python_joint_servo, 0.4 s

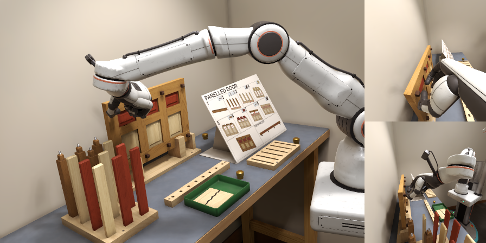R joints -24 41 61 -89 106 126, 801 77 289, 64 -28 -72, -38 -93 2, 9, tips 24 45 155, 25 89 157, 9 61 105, -14 57 94, -30 56 83. Torso joints 471. Base. Camera 99 1050 610, 42 -85 -30, -91 -41 -11
arm.servo_j([-0.424, 0.714, 1.057, -1.558, 1.842, 2.194])
arm.gripper.move(0.009)
arm.move_thumb(0.024, 0.045, 0.155)
arm.move_index(0.025, 0.089, 0.157)
arm.move_middle(0.009, 0.061, 0.105)
arm.move_ring(-0.014, 0.057, 0.094)
arm.move_little(-0.030, 0.056, 0.083)
torso.move(0.471)
base.move(0.000, 0.000, 0.000)

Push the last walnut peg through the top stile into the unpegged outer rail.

arm.servo_j([-0.421, 0.723, 1.041, -1.559, 1.842, 2.189])
arm.move_thumb(0.024, 0.044, 0.155)
arm.move_index(0.025, 0.088, 0.157)
arm.move_middle(0.008, 0.061, 0.106)
arm.move_little(-0.030, 0.056, 0.084)
